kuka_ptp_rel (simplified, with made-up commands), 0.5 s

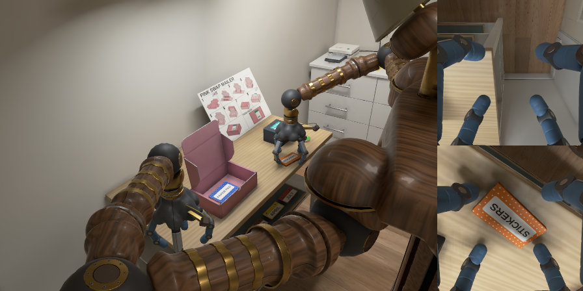R joints 69 97 -107 121 87 -72 -25, 553 -364 827, 0 0 -100, 23 97 0, 110, tips 0 -65 179, 65 0 179, 0 65 179, -65 0 179. L joints 80 108 -90 135 103 -77 8, 473 351 978, 0 0 -100, -70 71 0, 93, tips 0 56 179, 56 0 179, 0 -56 179, -56 0 179. Torso joints 227. Base. Camera -57 696 1683, 60 -59 -54, -75 -66 -10

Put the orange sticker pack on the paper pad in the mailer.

R: PTP_REL {A1 -0.25, A2 -0.52, A3 -0.67, A4 -0.32, A5 -0.72, A6 0.32, A7 0.10}
R: GRIP(102.5)
R: SET_thumb({thumb_x 0.0, thumb_y 4.9, thumb_z 0.0})
R: SET_index({index_x -4.5, index_y 0.0, index_z -0.1})
R: SET_middle({middle_x -0.1, middle_y -5.0, middle_z -0.2})
R: SET_ring({ring_x 4.8, ring_y -0.1, ring_z -0.2})
L: PTP_REL {A1 -0.03, A2 0.03, A3 0.05, A4 -0.04, A5 0.07, A6 -0.03, A7 -0.01}
L: GRIP(92.6)
